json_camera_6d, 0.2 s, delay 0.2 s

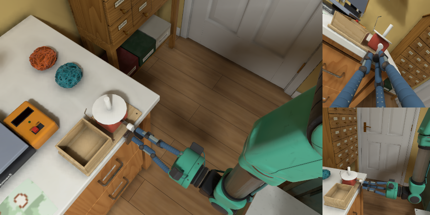R -64 82 794, -81 -52 26, 14 -61 -78, 23. Camera 1517, 3 -48 -88
{"arm": {"position": [-0.064, 0.082, 0.794], "rotation": [-0.562, 0.598, -0.572, 0.143, -0.610, -0.779], "gripper": 0.023}}

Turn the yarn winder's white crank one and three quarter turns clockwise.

{"arm": {"position": [-0.082, 0.099, 0.769], "rotation": [-0.561, 0.599, -0.572, 0.141, -0.611, -0.779], "gripper": 0.023}}
